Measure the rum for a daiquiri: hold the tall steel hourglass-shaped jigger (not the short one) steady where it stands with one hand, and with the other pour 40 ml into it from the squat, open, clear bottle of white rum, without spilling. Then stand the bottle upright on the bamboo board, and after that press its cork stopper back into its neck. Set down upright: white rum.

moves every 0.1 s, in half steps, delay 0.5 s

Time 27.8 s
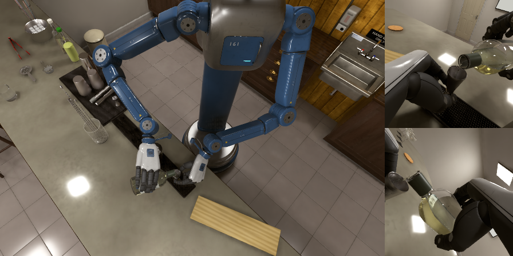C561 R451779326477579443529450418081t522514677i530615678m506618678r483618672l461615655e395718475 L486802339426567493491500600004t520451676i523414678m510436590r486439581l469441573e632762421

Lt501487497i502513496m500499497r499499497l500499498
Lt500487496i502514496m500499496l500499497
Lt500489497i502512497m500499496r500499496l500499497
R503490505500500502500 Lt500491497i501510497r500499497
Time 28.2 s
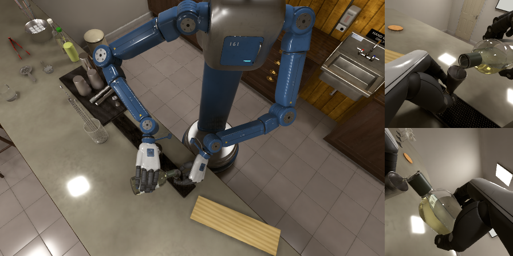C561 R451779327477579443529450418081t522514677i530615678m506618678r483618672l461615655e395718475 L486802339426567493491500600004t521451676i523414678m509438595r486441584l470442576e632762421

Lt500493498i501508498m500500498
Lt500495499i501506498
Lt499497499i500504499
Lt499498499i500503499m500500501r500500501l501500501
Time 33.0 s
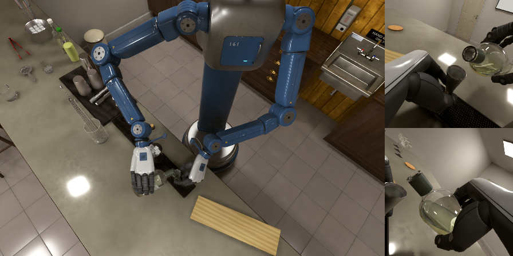C561 R453785327501588452515452413081t522514677i530615678m506618678r483618672l461615655e394715475 L487802339426567493491500600004t521451677i522413678m509439604r486442592l470445583e632762421

R503490505500502498500
R501486504501502496500
R499480504500504492500e498496498 Lt500501500i500499500
R497474504499508485500e500498502
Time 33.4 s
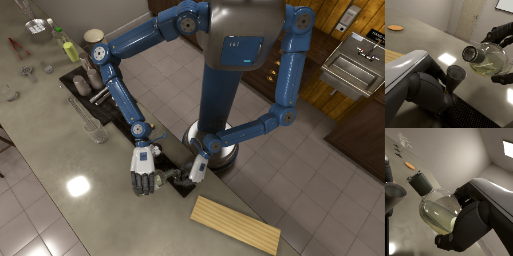C561 R453785327501588452515452413081t522514677i530615678m506618678r483618672l461615655e394716475 L487802339426567493491500600004t521451677i522413678m509439604r486442592l470445583e632762421

R497468506498512481500e501502506 Lt500502500i500498500
R497464506498514477500e500502508 Lt500502500
R495462505497514475500e502506511 Lt500506500i499495500m500500501r500500501l500500501
R495462503497514475500t501533496r500497500e502506513 L506494503t500509500i499492500
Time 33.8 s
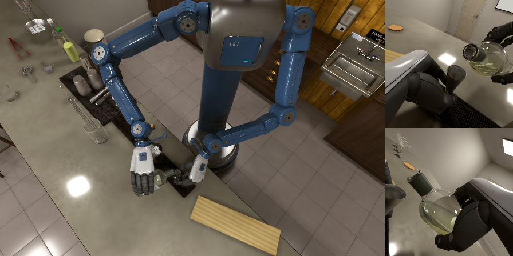C561 R452784327503588452512452413081t522514677i530615678m506618678r483618672l461615655e393715476 L486802339426567493491500600004t521451677i522412678m509439604r486442592l470445583e632762421

R495462503499514475500 L511490504t500511500i499490500r500500501l500500501
R495460503499514475500 L520482504t501511500i500489500r500500501
R502464500499516475500 L534470504t501511500i500489500
R511468498497516475500 L546460505t500508500i500493500
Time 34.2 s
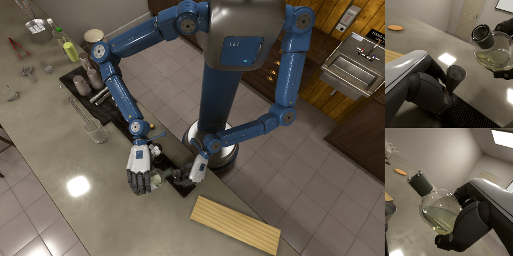C561 R452779327512586451498451413081t521514676i530615678m506618678r483618672l461615655e393715478 L486802339426567493491500600007t521453677i522411678m509438604r486442592l470445583e632762421

R529476489497514475500 L557450501500502500500i500498500e553478478
R543482478498514477500 L563444492500504500500t500494500i500503500e559466469
R566492466498512477500t503533496m500491498 L570438477502506500500t500489500i500507500e567454460
R580498456498512479500 L574436467502508500500t500487500i500509500m500500501e570446454
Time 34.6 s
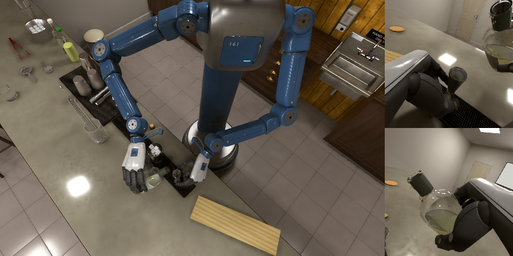C561 R451773326523582448480452415081t521514677i529615678m506618678r482618672l461615655e393716481 L489800339426567493491501600026t521466677i521399678m509438605r486442593l470445584e634762421

R590506454498514479500 L577432458500510500500t500488500i500511500e573434449
R595504451496514479500 L578430454500512500500t500489500i500511500
R597506452496512477500e602596444 L580428452500512500500t500496500i500511500
R597506453496512477500e607588443 L582428455502512500500t500497500i500506500
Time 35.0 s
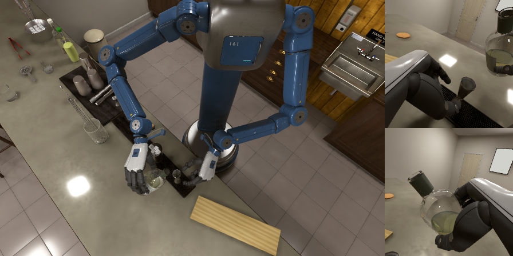C561 R457769322532577445462457418081t520514676i529615678m506618678r482618673l461615655e398725481 L500790339426567493492501600030t521469677i522396678m509438605r486442593l470445584e645759419

R596504455496514479500e613580444 L580428454502512500500t500500499
R596506457498514479500e618574447 L579430450500512500500t500492498i501507498m500500498r500500499l500500499
R599508460498512479500e624566451 L580440444500510500500t500499500i501503500m499500500r499500500l500500501
R601512464498512479500e626558457 L581448438500510500500t500497499i501505498m500500499l501500500
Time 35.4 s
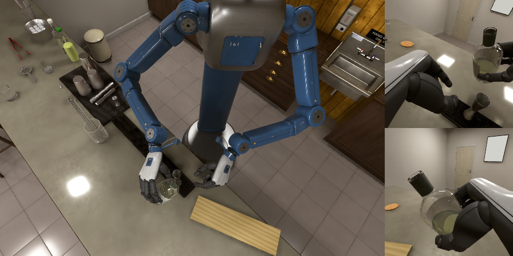C561 R478772310540569440446465423081t521514676i529615678m506618678r482618673l461615655e419750470 L518775329426567499499501600007t521453677i522411679m509438606r486442593l470445584e664744409

R603512471496512479500e629550464 L580456432500512500500t501492497i502509497m500500496r500500497l501499497
R607514476496512481500t504533496e630544470 L581464426500512498500t500502501i499498501m500500501r500500501l501500500
R608514480498512481500e633538475 L580468422500510498500i499495502m500500502l500500501
R607514484498512481500e627528474 L581468420500508500500t499506502
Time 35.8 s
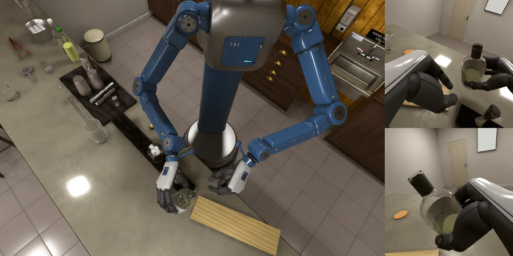C561 R497775300545562436435474429081t521514676i529615678m506618678r482618673l461615655e442765461 L533762319426567505507501600000t522449676i523417677m509438605r486443593l470445584e679727403

R607514486498512481500e594512465 L578468421500508500500
R605518486498512481500e558496452 L576470423498508500500
R592522487499510484500e535488446 L566474431498508500500
R576528488499508485500e524484450 L556478444498508498500
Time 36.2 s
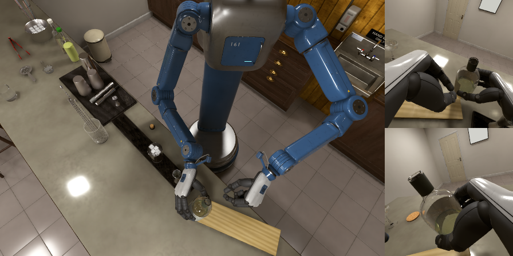C561 R519779293548554431426483435081t521515677i529615678m506618678r482618673l461615655e468775456 L549755304427568511515500599000t522449676i523418678m509439605r486443593l470445584e687709398

R554534492500504490500e514486458 L538482461500506498500
R535536497499502494500e505486464 L523486476
R516536501501502496500e492486468 L507494493
R503532505t505532496m500491498e492490478 L500494502498500500500
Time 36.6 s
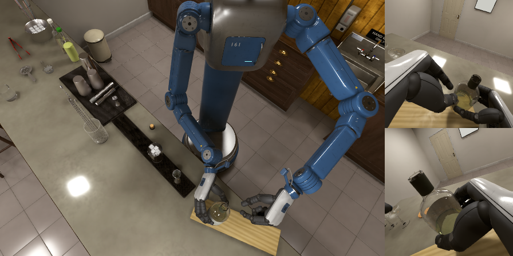C561 R541784289549547426419493442081t521515677i529616678m506618678r482618673l461615655e483776450 L566750288428568515521500598003t521451676i523416678m509438606r486443594l470445585e687703395

R497524506e499494485
R497514506e504496491
R497504504e504496489
R497500504
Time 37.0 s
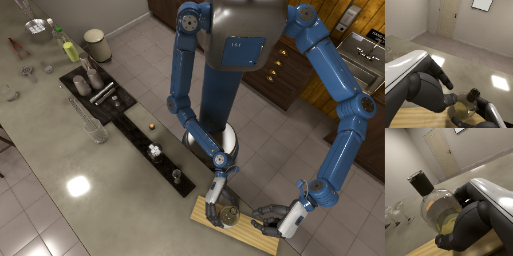C561 R550792287549543425417498444081t521515677i529616678m506618678r482618673l461615655e485774444 L572748281429568518524500597003t521451676i523416678m509438606r486443594l470445585e685703394

hold
R497494504
hold
hold
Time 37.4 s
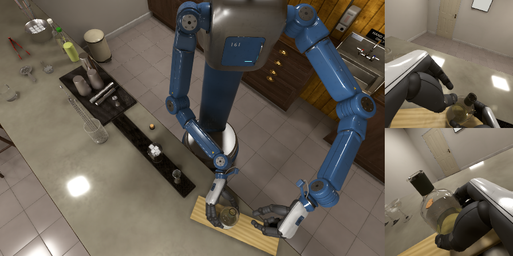C561 R550797287550543425417498444081t521515677i529616678m505618678r482618673l461615655e484774444 L572748282429568518524500597003t521451676i523416678m509438606r486443594l470445585e685703394

hold
L497496506
R495494505 L495496507
R493494505
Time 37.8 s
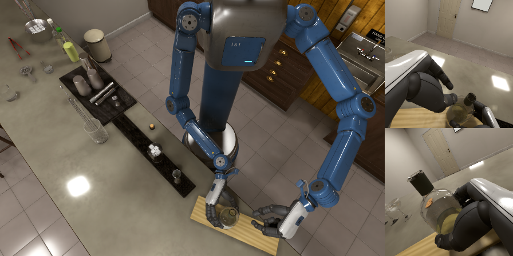C561 R550797287549544425417498444081t522515677i529616678m505618678r482618673l461615655e484774444 L572748281429568518524500597003t521451676i523416678m509438606r486443594l470445585e685703394

hold
hold
hold
R500496502
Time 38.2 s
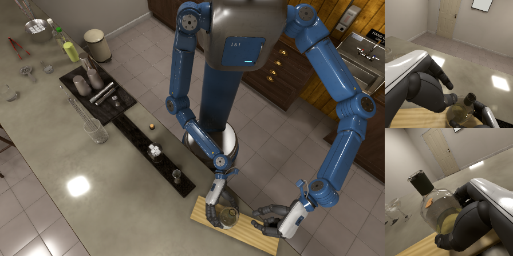C561 R550797287549544425417498444081t522515677i529616678m505618678r482618673l461615655e484774444 L572748282429568518524500597003t521451676i523416678m509438606r486443594l470445585e685703394

R500496502502500502500
R500496502504500503500
R500500502t502524498i500487499m500493499r500498500
R500500502502500500500t500508500i500496500m500498500r500499500
